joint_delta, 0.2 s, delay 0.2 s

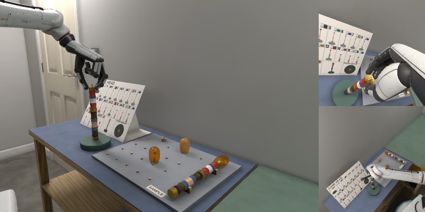R joints -43 -1 89 -59 89 40, 516 283 284, 0 1 -100, 95 -32 -1, 24, tips 22 44 176, 34 90 178, 8 89 178, -14 60 79, -31 59 72. Torso joints 328. Base. Camera 220 -689 429, 54 80 -24, 83 -56 0

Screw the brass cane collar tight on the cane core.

R466648323270876617485t502511497i499494499m501494498r500500500l501500500 B500500500
